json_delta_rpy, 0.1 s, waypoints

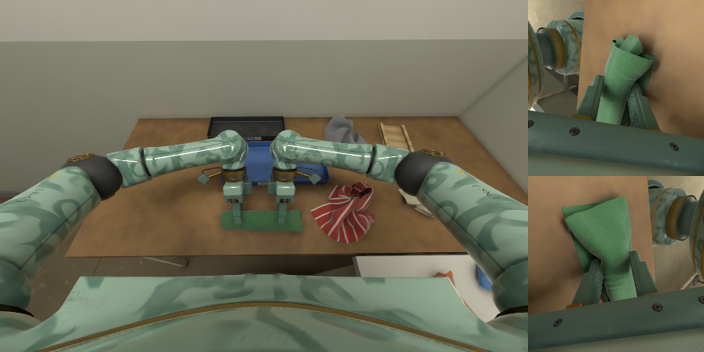R 321 -50 28, -62 4 -78, -78 -1 62, 34. L 320 76 28, -63 -5 -78, 78 1 -63, 32. Base. Head 0 58. Camera 141 0 546, 53 0 -85, 0 -100 0

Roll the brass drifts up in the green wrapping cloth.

{"right": {"position": {"x": 0.5, "y": -1.6, "z": 3.0}, "rotation": {"roll": -0.1, "pitch": -1.0, "yaw": -0.3}, "grip": 0.34}, "left": {"position": {"x": 1.3, "y": 0.0, "z": 2.0}, "rotation": {"roll": 0.1, "pitch": -1.0, "yaw": 0.0}, "grip": 0.34}, "base": {"forward": 0.1, "left": -1.0, "turn_left": 0.0}, "head": {"pan": 0.1, "tilt": 0.0}}
